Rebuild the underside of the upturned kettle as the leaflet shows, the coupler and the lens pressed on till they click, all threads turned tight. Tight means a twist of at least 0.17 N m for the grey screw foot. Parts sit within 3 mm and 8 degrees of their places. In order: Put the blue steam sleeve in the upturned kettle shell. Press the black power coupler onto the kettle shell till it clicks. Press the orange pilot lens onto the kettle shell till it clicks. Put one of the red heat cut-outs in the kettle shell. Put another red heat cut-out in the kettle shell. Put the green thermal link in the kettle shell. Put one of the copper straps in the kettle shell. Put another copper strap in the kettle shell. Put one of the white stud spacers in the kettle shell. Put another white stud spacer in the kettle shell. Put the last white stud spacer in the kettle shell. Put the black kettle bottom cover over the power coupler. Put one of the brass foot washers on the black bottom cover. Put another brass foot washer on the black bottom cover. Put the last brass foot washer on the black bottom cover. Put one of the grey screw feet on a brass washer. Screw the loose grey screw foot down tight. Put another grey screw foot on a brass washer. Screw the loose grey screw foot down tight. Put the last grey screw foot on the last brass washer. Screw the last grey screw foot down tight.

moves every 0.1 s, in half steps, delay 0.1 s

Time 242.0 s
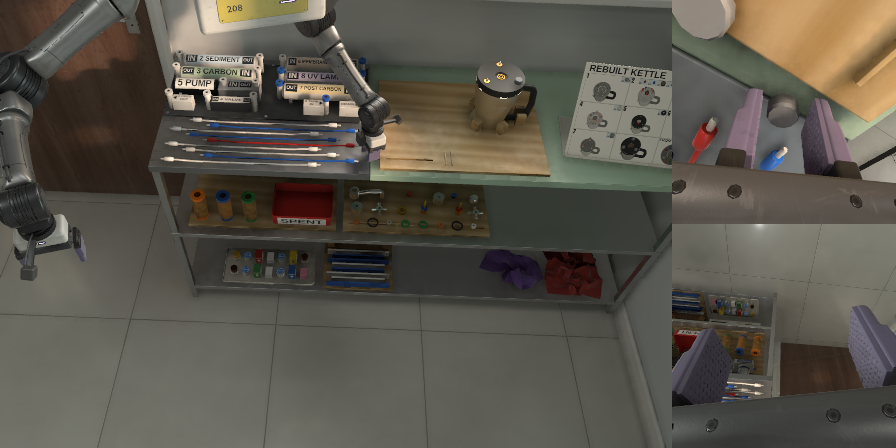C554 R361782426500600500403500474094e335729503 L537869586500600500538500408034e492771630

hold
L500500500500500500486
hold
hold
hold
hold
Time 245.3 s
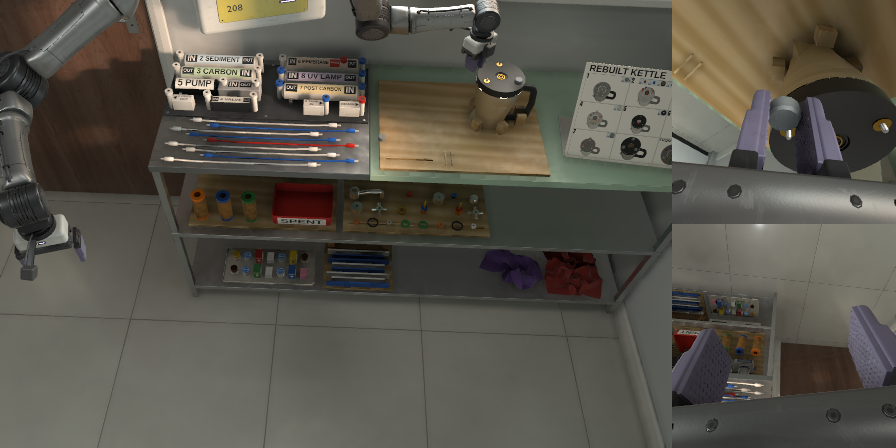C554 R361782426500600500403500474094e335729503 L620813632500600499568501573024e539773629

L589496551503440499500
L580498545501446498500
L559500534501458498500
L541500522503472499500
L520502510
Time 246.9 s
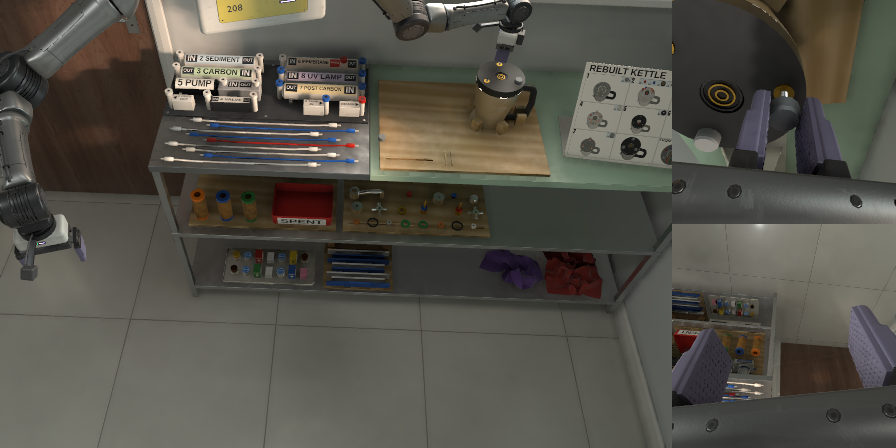C554 R361782426500600500403500474094e335729503 L639815642500600500530500595024e559767624

L502510501
L500506500
L500502500
L499506502
L500508500
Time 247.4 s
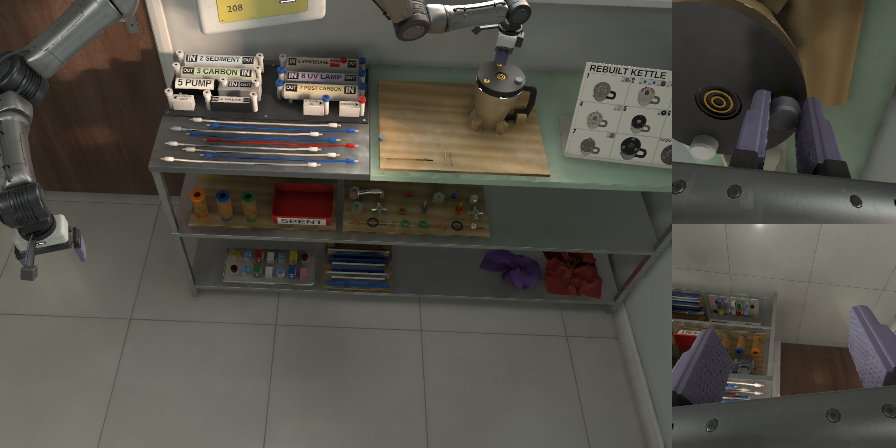C554 R361782426500600500403500474094e335729503 L639817642500600500530500595024e560767624

L500510500
L500512500
hold
hold
hold
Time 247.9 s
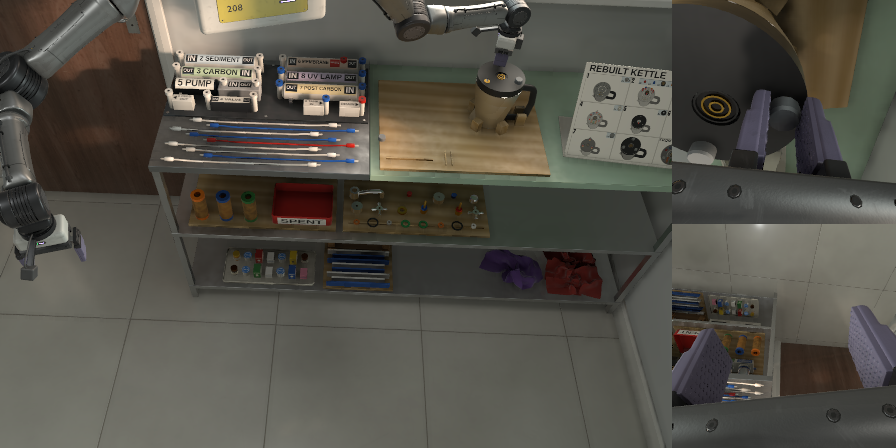C554 R361782426500600500403500474094e335729503 L639819642500600500530500595024e560767623

L500504500500550500500
L500504500500600500500
L499504502500624500500
L498504499500626500500
L498504499500628500500
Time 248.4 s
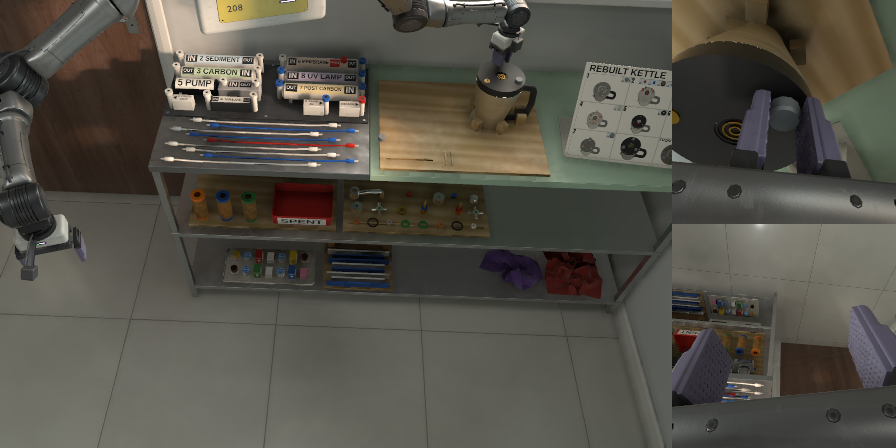C554 R361782426500600500403500474094e335729503 L639819643500600500582500557023e559765629

L498504499500628500500
L500504500500628500500
L500504500500628500500
L498504499500628500500
L498504499499626502500
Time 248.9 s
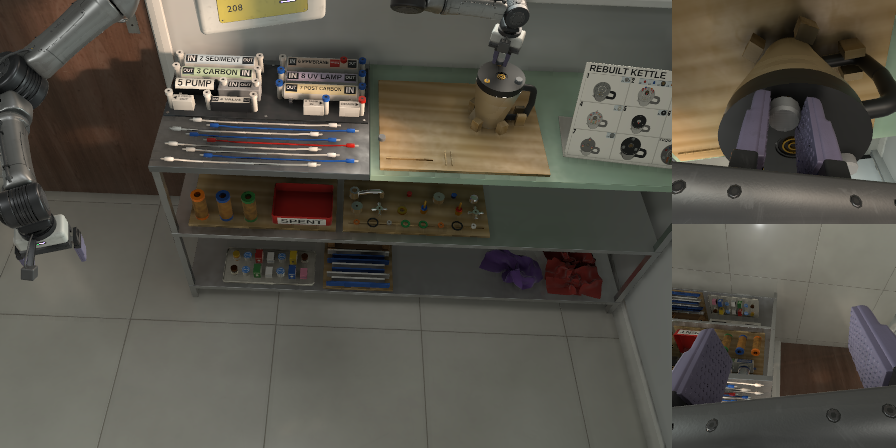C554 R361782426500600500403500474094e335729503 L639819642500600500587500450023e559758639

L498504499499628502500
L500502500500628500500
L498504499500628500500
L498504499500628500500
L498502499500626500500
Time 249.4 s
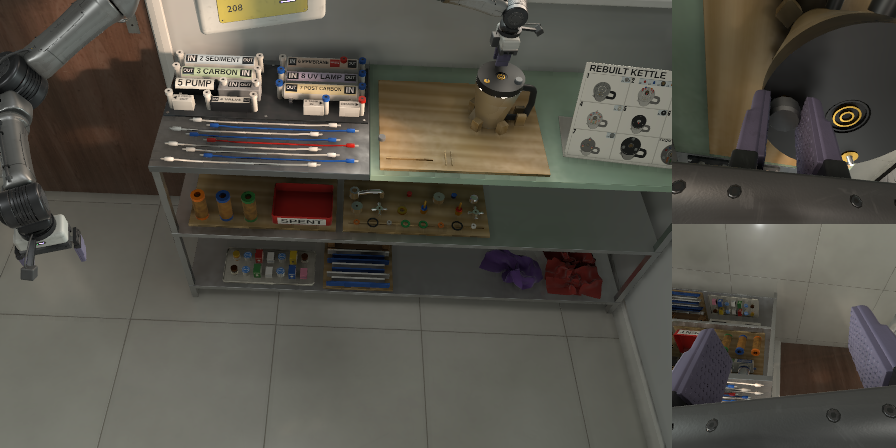C554 R361782426500600500403500474094e335729503 L639819642500600500492500400023e561750646

L498502499500626500500
L500502500500626500500
L500502500500626500500
L498502499500626500500
L500502500500628500500
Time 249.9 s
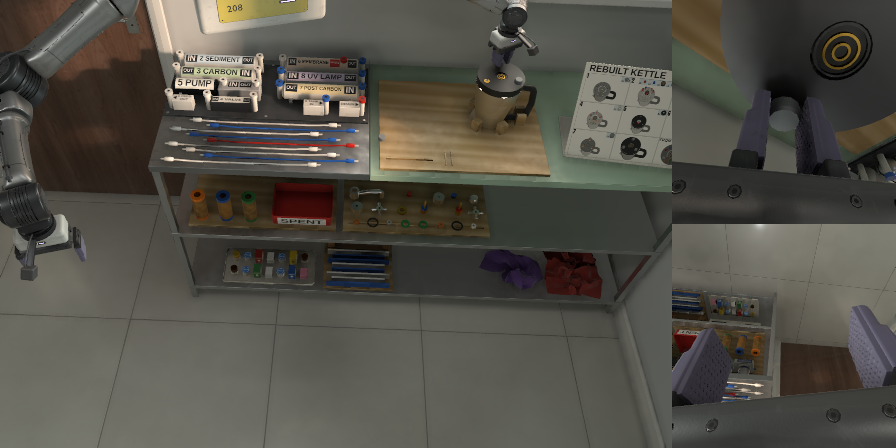C554 R361782426500600500403500474094e335729503 L639819642500600500403500474023e564741651

L500502500502626501500
L498502499500626500500
L498502499500626500500
L500502500500622500500
L500502500500600500500e498504499
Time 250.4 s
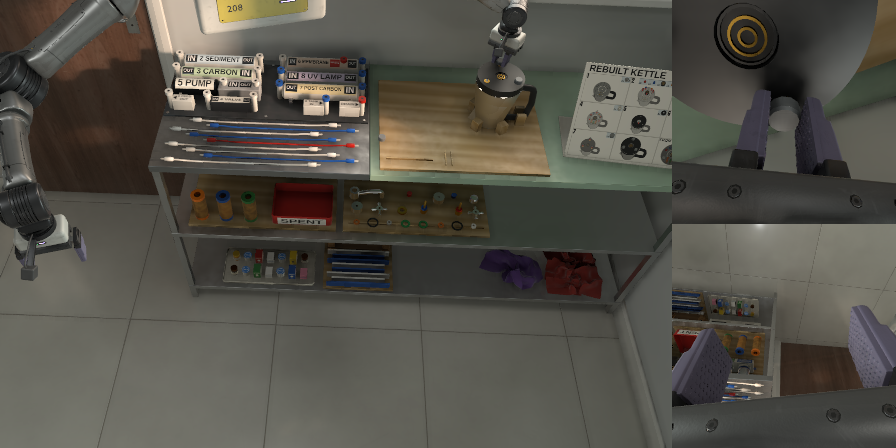C554 R361782426500600500403500474094e335729503 L639819642500600500427500568023e567736653

L500502500500574500510
L498502499500540500507
hold
hold
hold
